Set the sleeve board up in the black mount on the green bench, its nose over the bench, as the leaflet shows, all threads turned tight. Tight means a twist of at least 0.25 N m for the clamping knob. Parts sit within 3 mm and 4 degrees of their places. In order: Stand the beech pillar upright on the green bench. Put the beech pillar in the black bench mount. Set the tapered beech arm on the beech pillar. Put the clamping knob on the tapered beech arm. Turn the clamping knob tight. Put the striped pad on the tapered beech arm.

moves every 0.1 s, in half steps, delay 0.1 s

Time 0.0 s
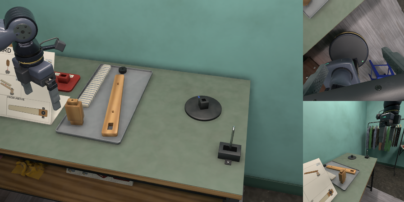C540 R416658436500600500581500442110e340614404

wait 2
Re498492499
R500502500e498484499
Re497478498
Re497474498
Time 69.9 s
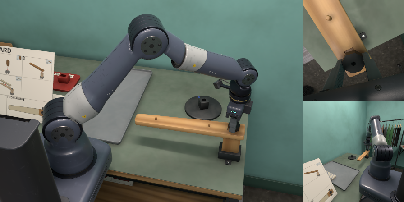C540 R563717470500600500560500580038e491617454

R497498500500604500500
R500498500500604500500
R500498500500606500500
R500498500500606500500
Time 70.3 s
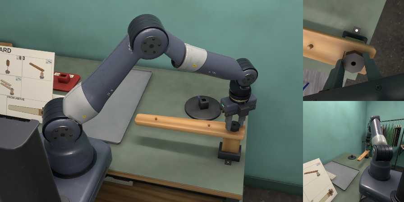C540 R563717470500600500600500505038e491617454

R500498500500606500500
R500498500502606499500
R500498500502606499500
R500498500502604499500
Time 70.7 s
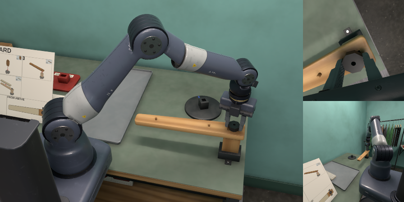C540 R563717470500600500580500440038e491617454

R500498500502606499500
R502498499502606499500
R502498499502608499500
R502498499502606499500
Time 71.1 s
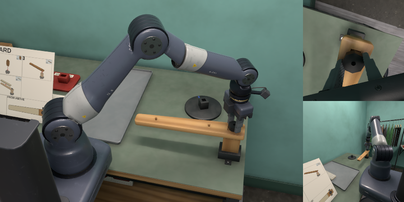C540 R563717470500600500505500400038e491617454

R500498497502606499500
R500498497502606499500
R500498497502606499500
R500498497502608499500
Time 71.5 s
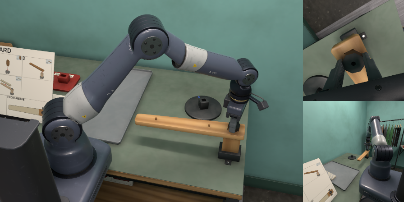C540 R563718470499600500441499419038e491617454

R500498497500608497500
R500498497500606497500
R499498496500606497500
R499498496500606497500
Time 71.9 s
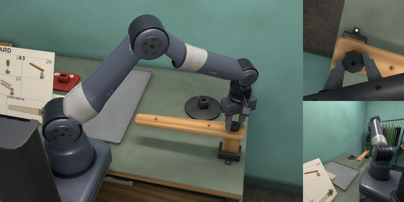C540 R563718470499600500401499486038e491617454

R498498497500606497500
R498498497499606498500
R498498497499604498500
R498498497499606498500
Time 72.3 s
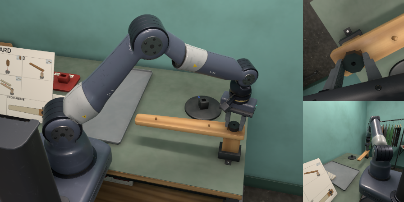C540 R563718470500600500420500560038e491617454

R498498497500578500500
R498498497500538500500
hold
hold
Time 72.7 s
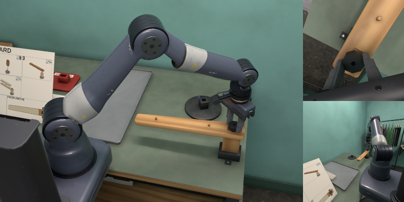C540 R563718470500600500446499584038e491617454

R498498497499500498513
hold
hold
hold
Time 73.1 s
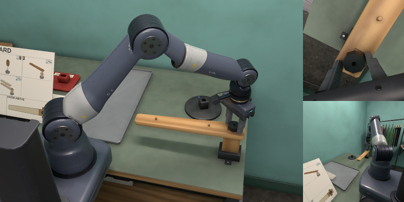C540 R563717469500600500446500584051e491617454

R498500501500488500500
R498500501500452500500
R498498501500414500500
R497498500500398500500
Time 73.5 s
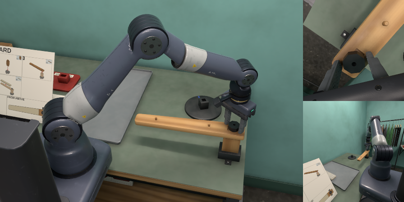C540 R563718470500600500421500562051e491617454

R499498498500396500500
R500498500500396500500
R500498500500394500500
R498498501499394498500
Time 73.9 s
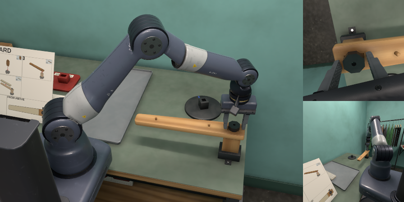C540 R563717470500600500401500488051e491617454

R497500500499396498500
R497498500500396500500
R499498498500394500500
R500498500500394500500
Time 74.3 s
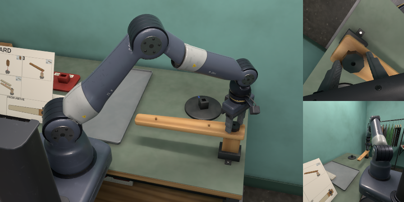C540 R563717470500600500438500421051e491617454

R498498501500396500500
R498500501500396500500
R497500500499396498500
R499498498499396498500
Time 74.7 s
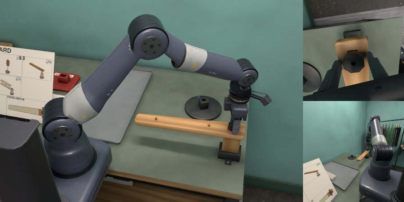C540 R563718470500600500512500401051e491617454

R499496498500396500500
R499498498498394501500
R498500501499394498500
R498498501500396500500
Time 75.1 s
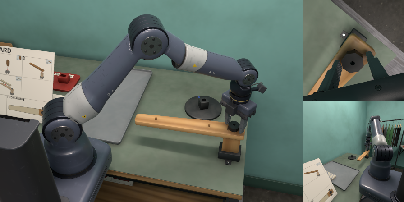C540 R563717470500600500579500438051e491617454

R497498500500396500500
R499500498500396500500
R497498500499394498500
R498498501499394498500
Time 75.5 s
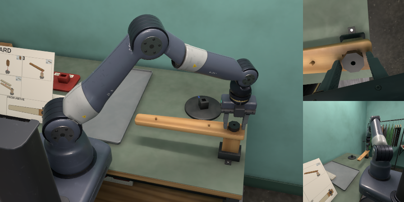C540 R563717470500600500599500512051e491617454

R498498501500394500500
R500498500500394500500
R499498498500394500500
R497498500499396498500
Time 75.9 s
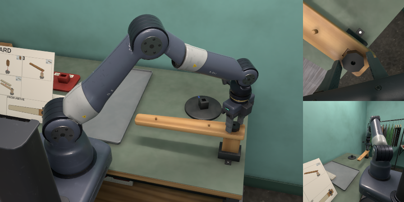C540 R563717470500600500562500579051e491617454

R497500500499404498500
R497498500500444500500
R500498500500480500500
hold
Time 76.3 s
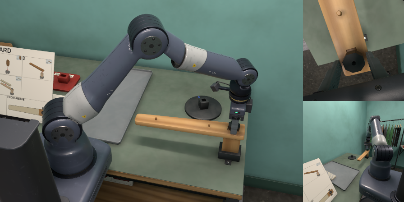C540 R563717470500600500521500598051e491617454

hold
R497500500500502500460
R497500500500502500460
R497498500500500500460
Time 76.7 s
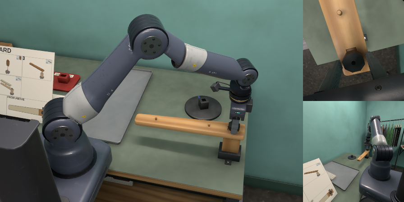C540 R563717470500600500522500598040e491617454

R497498500500500500460
hold
hold
R499498498500510500500
R499498498500548500500
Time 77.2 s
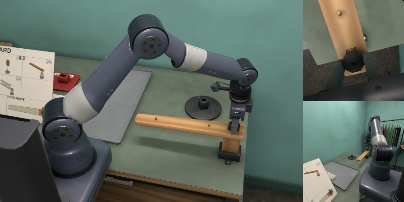C540 R563717470500600500522500597038e491617454

R499498498500586500500
R499498498500602500500
R497498500500604500500
R497498500500606500500
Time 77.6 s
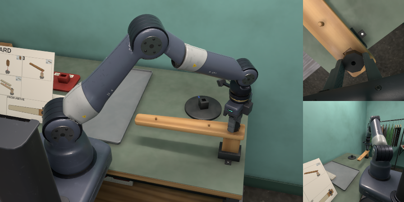C540 R563717470500600500574500567038e491617454

R497498500500606500500
R497498500502606499500
R497498500502606499500
R497498500502606499500
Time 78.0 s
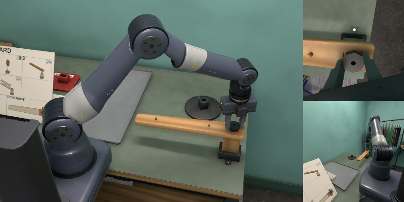C540 R563717470500600500600500494038e491617454

R497498500502604499500
R497498500502604499500
R497498500502606499500
R497498500502606499500
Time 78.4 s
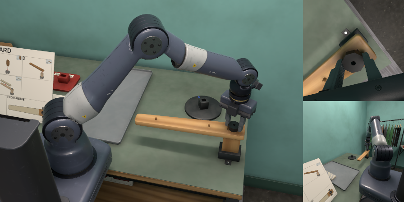C540 R563717470500600500567500425038e491617454

R497498500502604499500
R497498500502606499500
R497498500502606499500
R497498500500608500500
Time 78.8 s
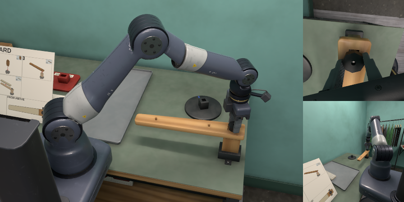C540 R563718470500600500495500400038e491617454

R497498500500606500500
R497498500500604500500
R497498500500604500500
R497498500500606500500
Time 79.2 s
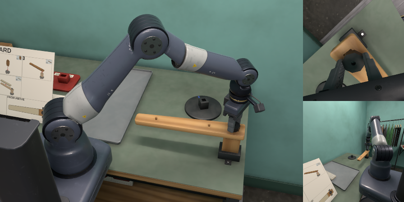C540 R563718470500600500425500434038e491617454

R497498500500606500500
R499498498500604500500
R499498498500604500500
R499498498500606500500
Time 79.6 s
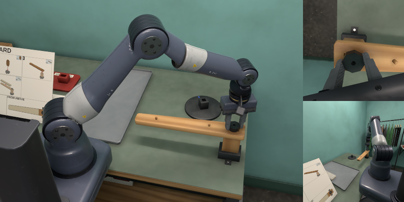C540 R563718470500600500400500506038e491617454

R499498498500606500500
R499498498500606500500
R499498498500594500500
R497498500500558500500
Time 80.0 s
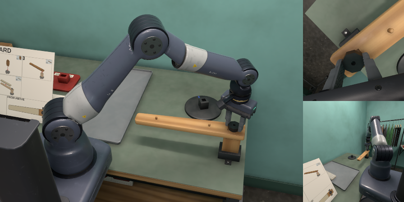C540 R563718470500600500433500574038e491617454

hold
R497498500500504500500
hold
hold
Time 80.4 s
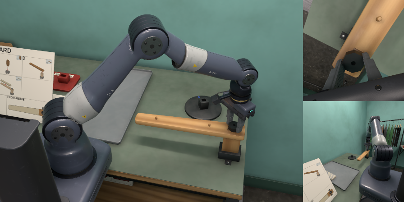C540 R563718470500600500446500584038e491617454

R497498500500500500513
hold
hold
hold
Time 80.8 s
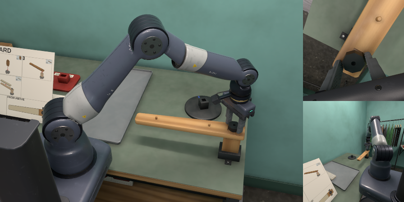C540 R563718470500600500447500585051e491617454

R499498498500490500500
R499498498500452500500
R499500498500414500500
R498500501500398500500
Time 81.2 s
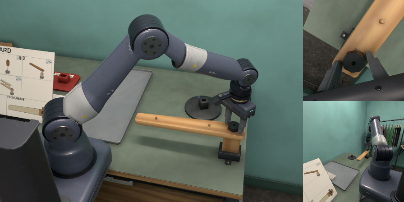C540 R563717470500600500428500570051e491617454

R498500501500394500500
R497498500502394499500
R497498500502394499500
R499498498499394498500
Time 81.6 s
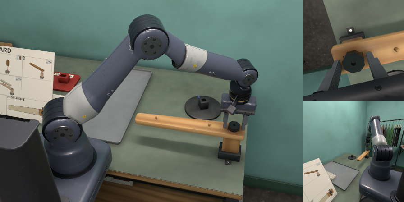C540 R563718470500600500400500498051e491617454

R500500500499396498500
R498498501500396500500
R497498500500394500500
R499498498500394500500
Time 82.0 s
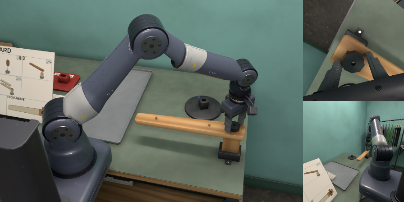C540 R563718470500600500430500428051e491617454

R499500498500394500500
R498500501500394500500
R498500501499394498500
R498498501499396498500
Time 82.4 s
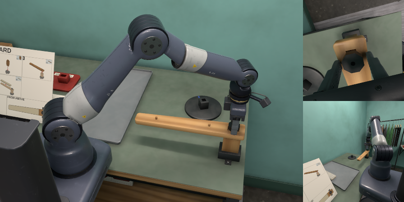C540 R563718470500600500502500400051e491617454

R499498498500396500500
R499498498500396500500
R499500498500392500500
R498498501499394498500
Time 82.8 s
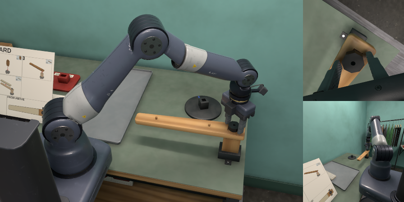C540 R563718470500600500572500431051e491617454

R498498501499396498500
R497498500500394500500
R497500500498394501500
R499500498500394500500
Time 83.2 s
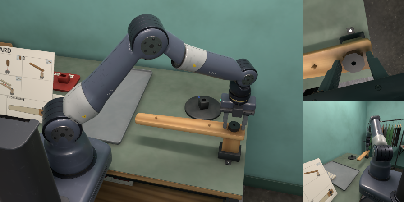C540 R563718470500600500600500502051e491617454

R498500501500396500500
R499498498499394498500
R497498500499394498500
R497498500500396500500
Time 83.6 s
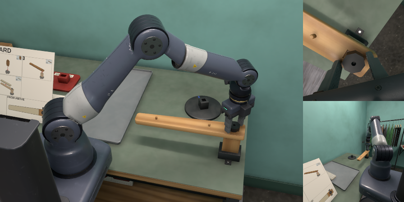C540 R563718470500600500570500572051e491617454

R498500501500404500500
R500500500500442500500
hold
hold
